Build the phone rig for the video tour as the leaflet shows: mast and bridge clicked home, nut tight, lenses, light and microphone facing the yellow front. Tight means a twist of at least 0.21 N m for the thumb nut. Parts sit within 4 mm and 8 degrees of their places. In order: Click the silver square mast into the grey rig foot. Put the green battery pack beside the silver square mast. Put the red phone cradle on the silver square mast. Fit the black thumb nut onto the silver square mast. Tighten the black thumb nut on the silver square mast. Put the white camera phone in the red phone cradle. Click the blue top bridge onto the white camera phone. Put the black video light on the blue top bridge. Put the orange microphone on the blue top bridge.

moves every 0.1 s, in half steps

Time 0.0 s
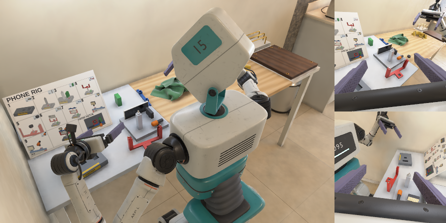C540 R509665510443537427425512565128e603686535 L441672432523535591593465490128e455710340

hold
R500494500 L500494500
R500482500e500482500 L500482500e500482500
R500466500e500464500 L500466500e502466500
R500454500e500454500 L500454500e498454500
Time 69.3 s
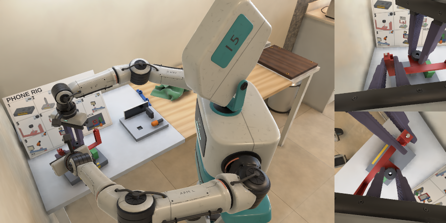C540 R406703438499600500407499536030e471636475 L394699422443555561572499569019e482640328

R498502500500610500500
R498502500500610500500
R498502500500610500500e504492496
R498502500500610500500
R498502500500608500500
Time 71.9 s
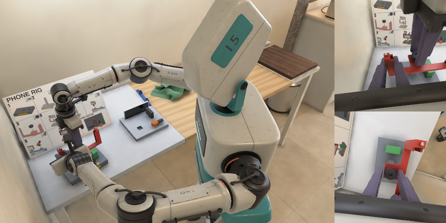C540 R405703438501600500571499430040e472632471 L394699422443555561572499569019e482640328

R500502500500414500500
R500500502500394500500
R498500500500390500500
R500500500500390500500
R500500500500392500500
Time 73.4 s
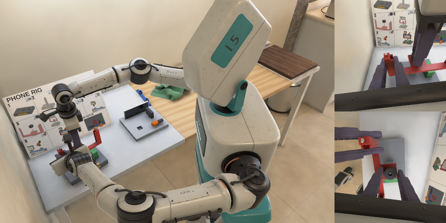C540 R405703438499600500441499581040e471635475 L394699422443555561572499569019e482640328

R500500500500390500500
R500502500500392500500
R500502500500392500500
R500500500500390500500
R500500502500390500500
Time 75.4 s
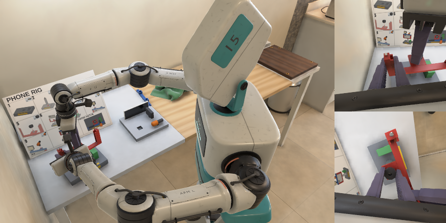C540 R405703438500600500524500403029e471638474 L394699422443555561572499569019e482640328

hold
R500500500500508500500
R500500500500546500500
R500502500498586500500
R500502500498604500500
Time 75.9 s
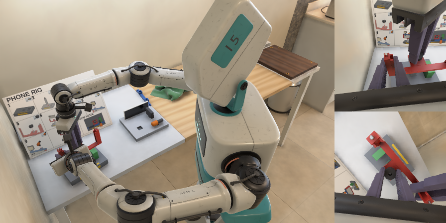C540 R406703438500600500480500402029e471638475 L394699422443555561572499569019e482640328

R498502500500608500500
R498502500498610500500
R500500500498610500500
R500500500500610500500
R498502500500608502500e502488502
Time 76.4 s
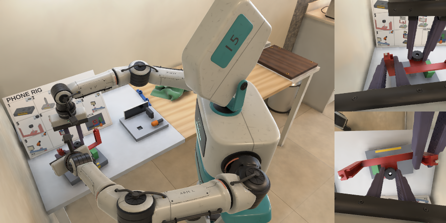C540 R406703438500600500406500466029e471637475 L394699422443555561572499569019e482640328

R498502500500608502500
R498502500500610502500
R498502500500610502500
R498502500500608502500
R498502500500608502500
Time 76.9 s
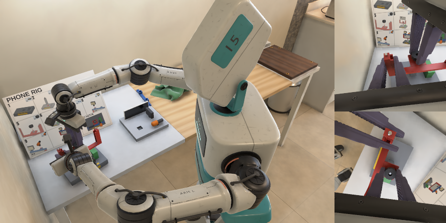C540 R405704438499600500422500562029e471635475 L394699422443555561572499569019e482640328

R498502500500610500500
R498502500500610500500
R500502500500610500500
R498502500500608500500
R498502500502608500500
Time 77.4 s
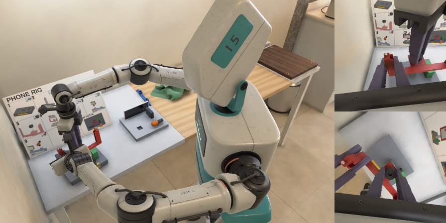C540 R405704438500600500513500599029e471635474 L394699422443555561572499569019e482640328

R500502500502610500500e504490492
R500502500500610500500
R500502500500610500500
R498502500500610500500
R498502500500608500500
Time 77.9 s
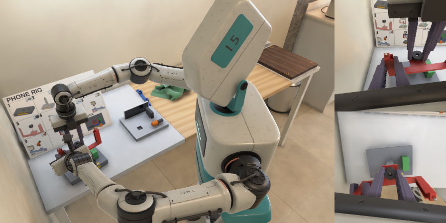C540 R405704438500600501592500540029e472633472 L394699422443555561572499569019e482640328

R500502500500608500500
R500502500500610500500
R500502500500610500500
R498502500500608500500
R498502500500600500500
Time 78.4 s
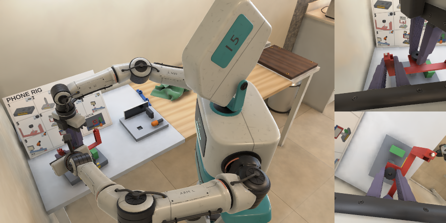C540 R405704438500600501583500444029e472632471 L394699422443555561572499569019e482640328

R500500500500564500500
R500500500500524500500
hold
hold
R498500500500500500510
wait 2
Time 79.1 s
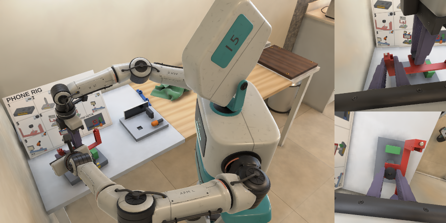C540 R405704438500600500570500429037e472632471 L394699422443555561572499569019e482640328

hold
R500502502500492500500
R500502502500454500500
R500500500500414500500
R500500500500394500500e498500500
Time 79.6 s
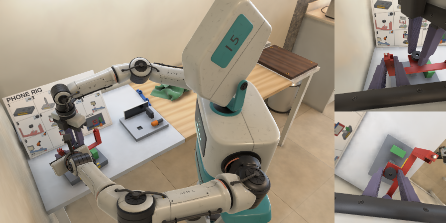C540 R405704438500600500594500465039e472632472 L394699422443555561572499569019e482640328

R500500500500390500500
R500500500500390500500
R500502500500392500500
R498500500500392500500
R500500500502390500500
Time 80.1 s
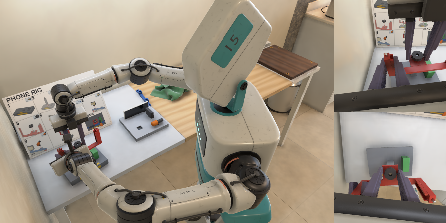C540 R405704438500600501579500562039e472633473 L394699422443555561572499569019e482640328

R500502500502390500500
R500502500500390500500
R498500500500392500500
R498500500500392500500
R500500500500390500500
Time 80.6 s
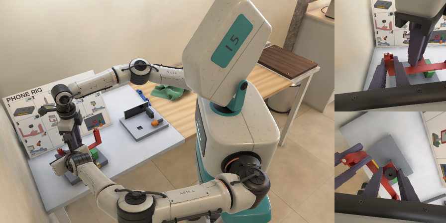C540 R405704438499600501487499599039e471635474 L394699422443555561572499569019e482640328

R500500502500390500500
R500500500500392500500e500498502
R500502500500392500500
R500500498500390500500
R500500500500390500500
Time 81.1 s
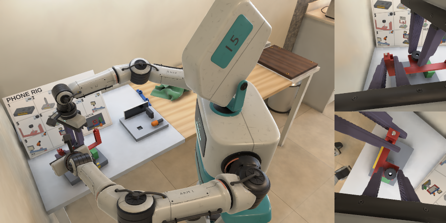C540 R406704438499600500408499540039e471635475 L394699422443555561572499569019e482640328

R498500500500392500500
R500500502500392498500
R500500500500390498500
R500502500500390500500
R500502500500390500500
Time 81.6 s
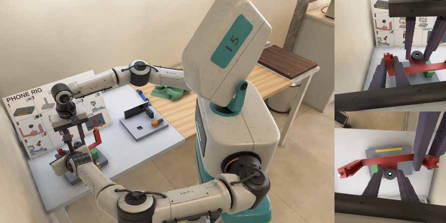C540 R405704438500600499418499443039e471637475 L394699422443555561572499569019e482640328

R500500502502392500500
R500500500500392500500
R500500500500390500500
R500500500500390500500
R500500500500398500500
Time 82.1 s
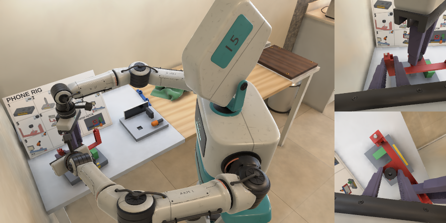C540 R406704438501600499506499400039e471639475 L394699422443555561572499569019e482640328

R498502500500436500500
hold
hold
R500500500502500500461
hold
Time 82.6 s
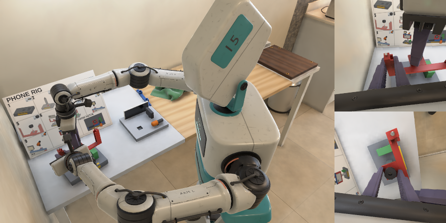C540 R405704438501600500525500403038e471639474 L394699422443555561572499569019e482640328

hold
hold
R500500500500508500500
R500500500500546500500e504490504
R500500500498586500500
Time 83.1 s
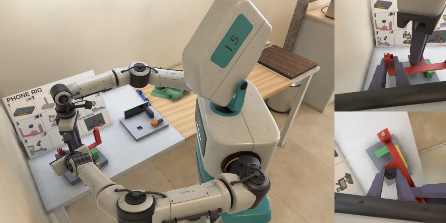C540 R405704438501600500502500400028e471638474 L394699422443555561572499569019e482640328

R500500500498606500500
R500500500500608500500
R500500500500608500500
R500500500500610502500
R500500500500610502500
